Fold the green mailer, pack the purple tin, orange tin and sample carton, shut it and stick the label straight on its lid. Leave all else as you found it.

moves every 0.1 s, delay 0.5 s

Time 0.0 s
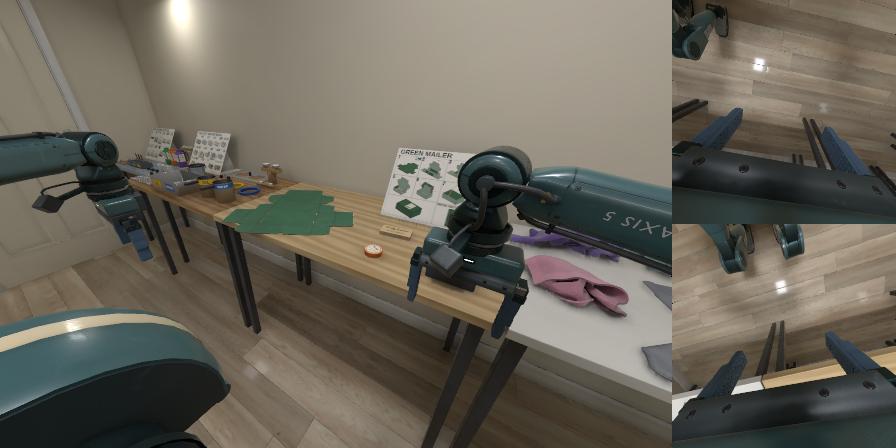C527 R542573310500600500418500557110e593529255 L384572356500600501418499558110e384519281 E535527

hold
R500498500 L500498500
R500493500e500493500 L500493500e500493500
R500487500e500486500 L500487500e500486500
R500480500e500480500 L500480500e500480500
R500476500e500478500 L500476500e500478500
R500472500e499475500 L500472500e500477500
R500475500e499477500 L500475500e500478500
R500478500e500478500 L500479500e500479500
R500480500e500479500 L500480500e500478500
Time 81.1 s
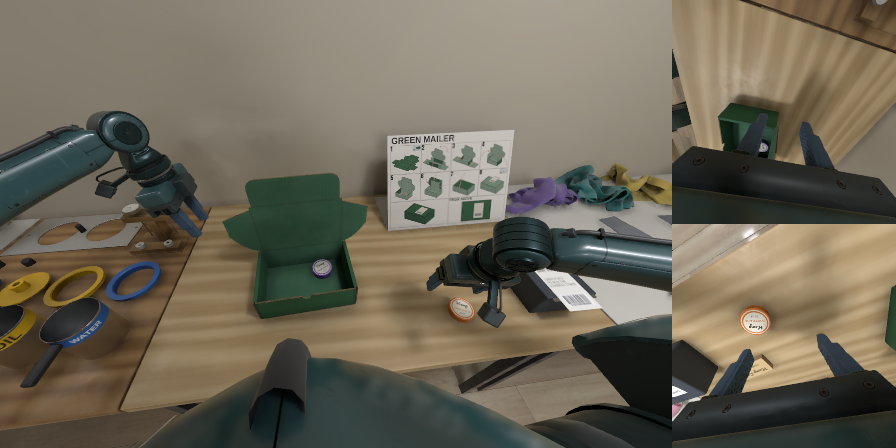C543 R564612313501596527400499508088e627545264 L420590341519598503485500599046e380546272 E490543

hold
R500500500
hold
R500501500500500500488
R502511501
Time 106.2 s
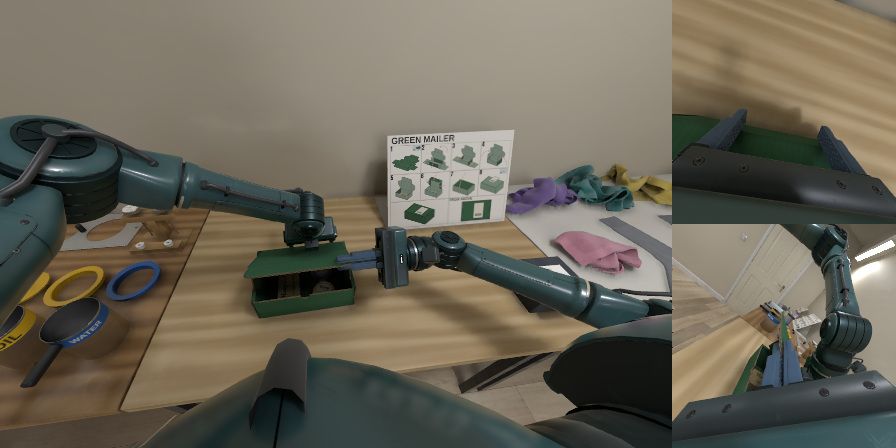C543 R498586312401499485492418557002e611579274 L480618355493588546599500516100e429530298 E490543

R499520506549500508500
R498519509549500508500e481521493
R498516511547500507500e482517497 L500500500
R497513512542500506500e483515499
R498508508526500504500
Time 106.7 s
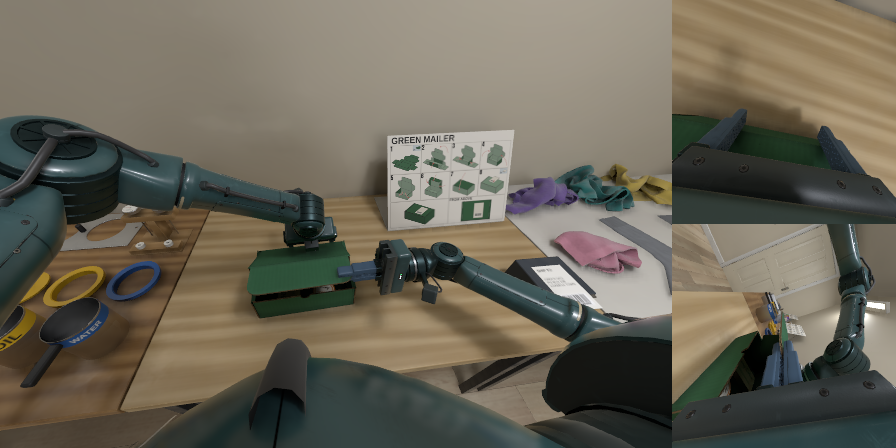C543 R498593310401499485501400501002e608588267 L480618355493588546599500516100e429530298 E490543

R499503503510500501522
hold
hold
hold
hold
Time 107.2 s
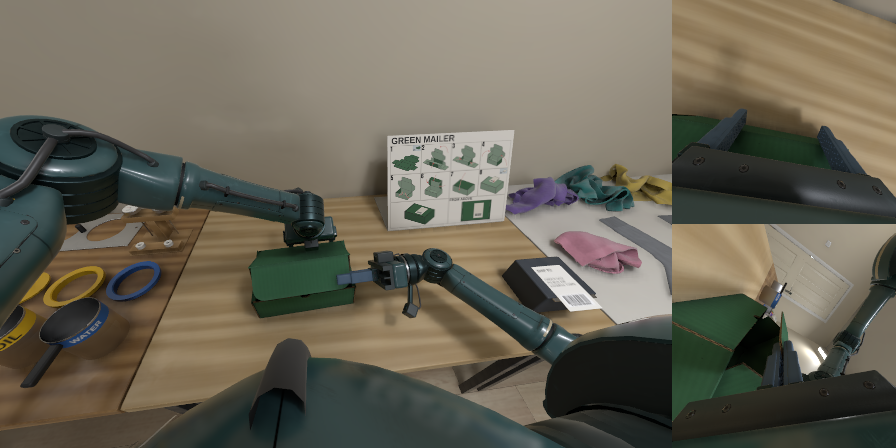C543 R498603314401499484512434426002e599599264 L480618355493588546599500516099e428530298 E490543

hold
R500500502499501500500
R500495496495501499500
R501489490489500498500
R502484484483500497500
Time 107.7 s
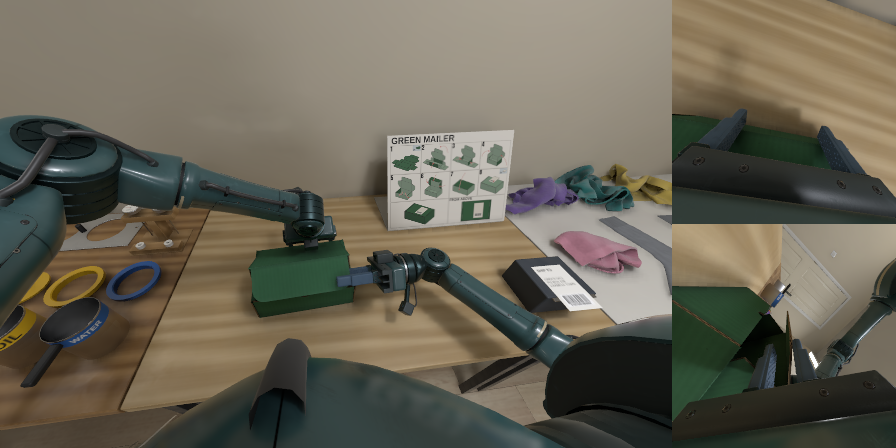C543 R497603315401499484513441421023e598599264 L479618356492588547599500516099e429530298 E490543

R503483481480500497500
R505489473
R505496468499499499500
R502498476510497494500
R497497489517495488476e512481516
R495496498520493485500
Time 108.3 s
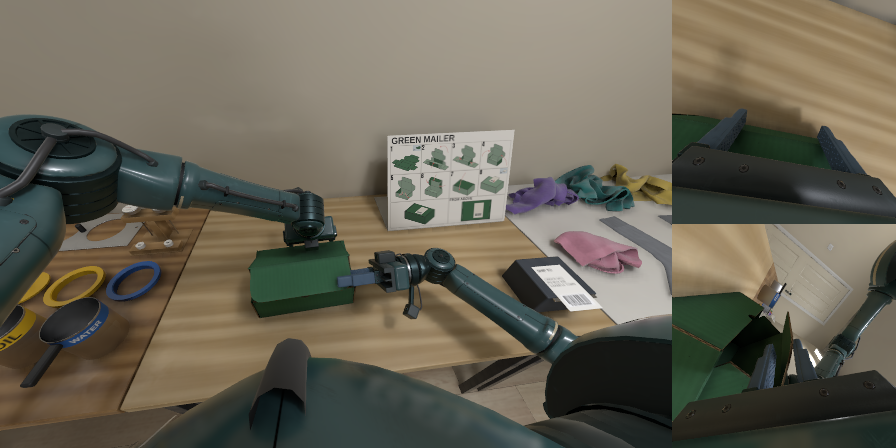C543 R498599311401500485511430430024e602597262 L480618355493588547599500516099e428530298 E490543

R495496502521493484500
R495495503521493484500
R495495503519494486500
R497497502512496491500
R499499500505498496500
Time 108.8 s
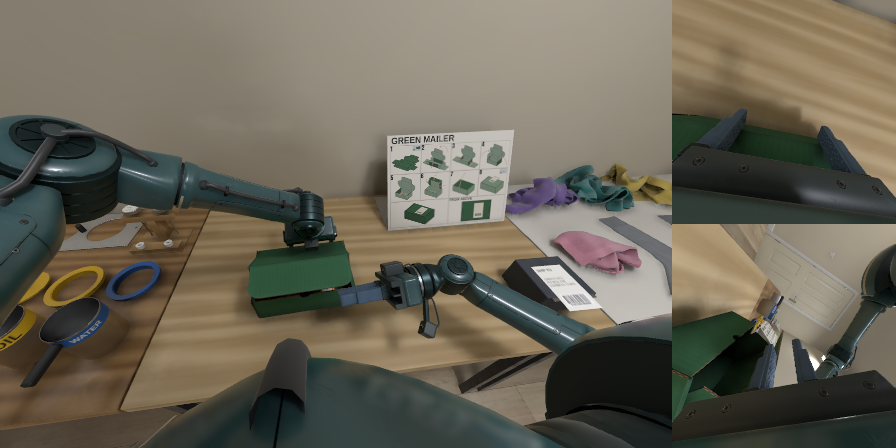C543 R498595299403514481505433426015e610588263 L480618355493588546599500516100e428530298 E490543

R500500500
hold
hold
R500510506 L500500501
R500519512500499500500 L500500501500499500500
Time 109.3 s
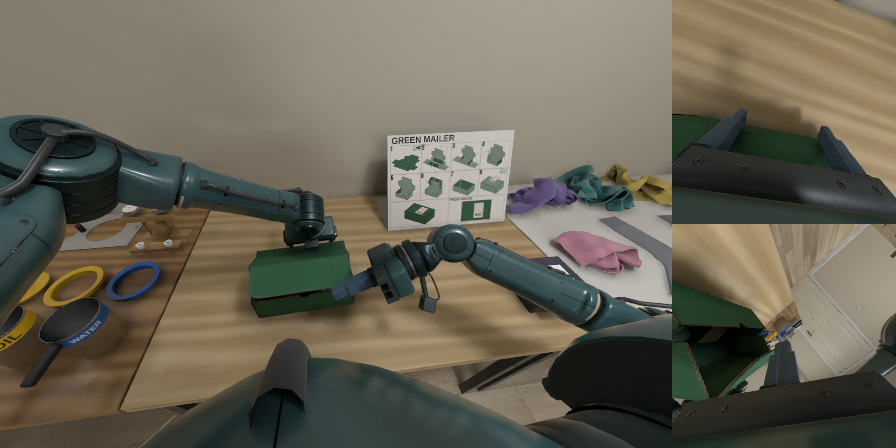C543 R496593300411541480500457410000e610583273 L480618355493588546599500516100e429530298 E490543

R499522513501499500500
R499519511503500500500
R498518511506500501500
R498517513508500501500
R498515515510501502500
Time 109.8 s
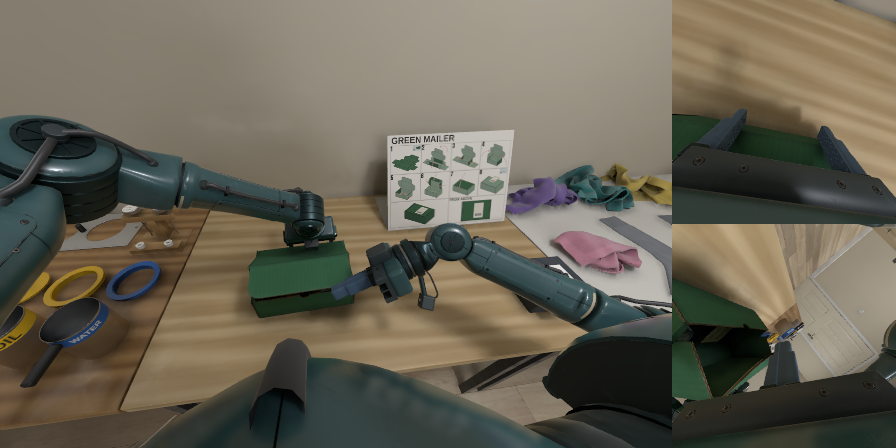C543 R496596302411542480500458409000e609583274 L480618355493588546599500516100e429530298 E490543

R497512516512501502500
R497509517513501502500
R497506518513501502500
R497503518512501503500
R498501516511500503500 L500502500502500500500
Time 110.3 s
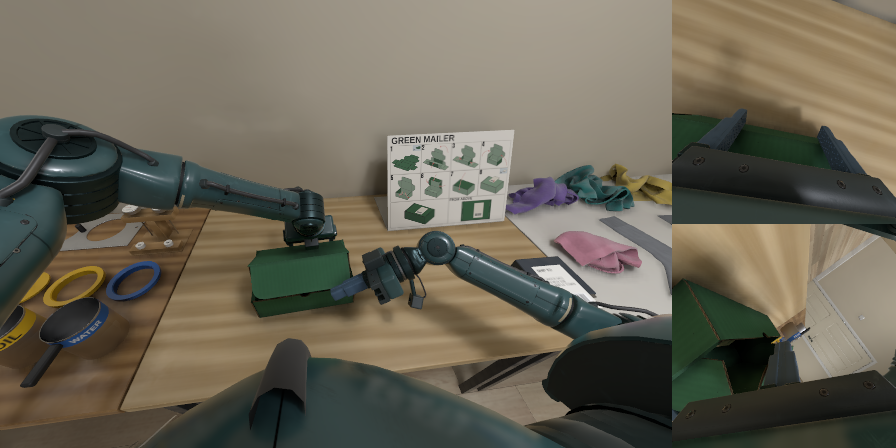C543 R496606307411542482503465406000e606587273 L480618355493589546599500516099e429530298 E490543

R499500511508500501500 L500501500507500501500
R499498506 L500501500512500503500
L500501500517500503500e502504501
L500499501520500503500e498511501
R500499500 L500500500520500503500
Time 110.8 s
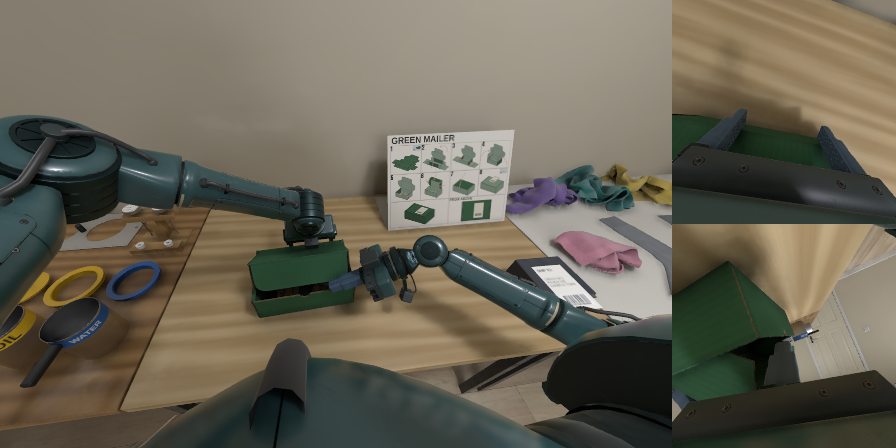C543 R494610315410542491503486401000e603591272 L480617356493589546599500517100e428530298 E490543

R502498497 L500501499520500503500e502517502
R510496487 L501501499521500503500e501524502
R521495479502501501540 L501501498522500503500
R537496477507501500500 L501498500522500504500
R548495483512501499500 L501497500520500504500e504528500
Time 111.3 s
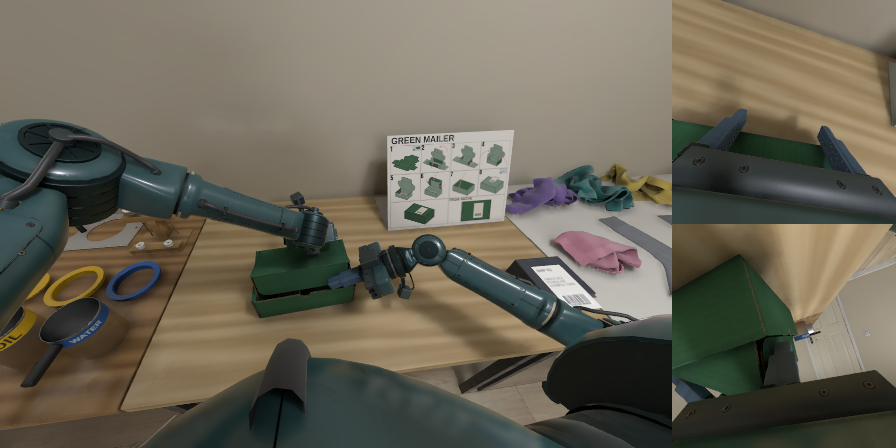C543 R494611316410542493503491401000e603591273 L479615357489573568599500517100e429532299 E490543

R548495488513501498500 L501497500517500503500e499528499
R543496490512501498500e532444478 L499499500513500502500e498525498
R537497492511500498500e525443486 L500499500511500501500
R528498495508500499500 L499502500
R519500497505500500500
